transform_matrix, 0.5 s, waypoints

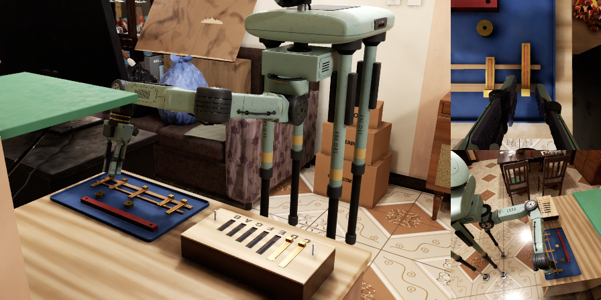R 644 -394 46, 35 0 -94, 0 -100 0, 27. Base. Camera 1513 684 612, -76 -55 -35, -59 81 0
matrix: 0.938 0.003 0.346 0.644 0.003 -1.000 0.002 -0.394 0.346 -0.001 -0.938 0.046; gripper: 0.027
base: 0.000 0.000 0.000

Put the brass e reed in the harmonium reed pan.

matrix: 0.937 0.002 0.348 0.644 0.001 -1.000 0.001 -0.394 0.348 0.000 -0.937 0.039; gripper: 0.000
